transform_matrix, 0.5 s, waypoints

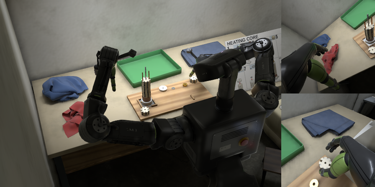R 591 -202 84, 45 23 -87, 46 -89 0, 59, tips 15 10 124, 23 83 125, 6 83 125, -10 41 66, -22 40 59. L 378 354 327, 0 0 -100, -100 0 0, 96, tips 15 12 123, 21 -106 124, 4 -106 125, -13 -107 122, -28 -104 102. Base. Camera -787 631 1180, 74 -27 -62, -37 -93 -4
right matrix: 0.768 0.460 0.446 0.591 0.400 -0.888 0.227 -0.202 0.501 0.004 -0.865 0.084; gripper: 0.059; thumb: 0.015 0.010 0.124; index: 0.023 0.083 0.125; middle: 0.006 0.083 0.125; ring: -0.010 0.041 0.066; little: -0.022 0.040 0.059
left matrix: 0.001 -1.000 -0.001 0.378 -1.000 -0.001 -0.003 0.354 0.003 0.001 -1.000 0.327; gripper: 0.096; thumb: 0.015 0.012 0.123; index: 0.021 -0.106 0.124; middle: 0.004 -0.106 0.125; ring: -0.013 -0.107 0.122; little: -0.028 -0.104 0.102
base: 0.000 0.000 0.000

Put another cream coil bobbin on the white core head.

right matrix: 0.767 0.460 0.446 0.590 0.400 -0.888 0.228 -0.201 0.501 0.004 -0.865 0.044; little: -0.021 0.040 0.059
left matrix: 0.001 -1.000 -0.001 0.378 -1.000 -0.001 -0.002 0.354 0.002 0.001 -1.000 0.327
